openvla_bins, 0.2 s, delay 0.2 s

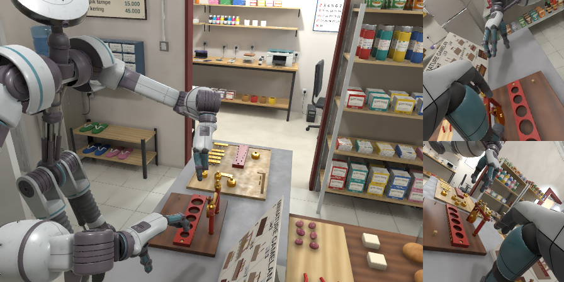R -130 293 866, 30 66 69, 60 -69 41, 119, tips 21 -14 152, 30 130 154, 6 130 154. L -41 103 1111, -4 92 40, -1 -40 92, 40, tips 23 -19 143, 22 -104 154, 9 -54 93. Base. Camera 1620, 4 -91 -41

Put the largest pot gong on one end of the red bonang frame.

128 128 128 128 128 128 255 128 128 128 128 128 128 128 128 128 146 123 161 128 112 121 41 128 122 128 129 134 124 128 128 128 128 128 128
